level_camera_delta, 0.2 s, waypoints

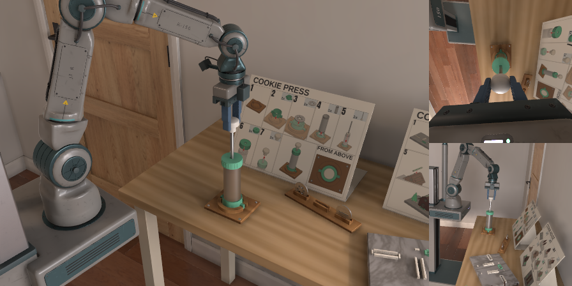R 30 601 1105, -1 100 -1, 55 1 84, 38. Base. Camera 887, -1 52 86, 100 3 0

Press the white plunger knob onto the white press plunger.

R500526500500500500490
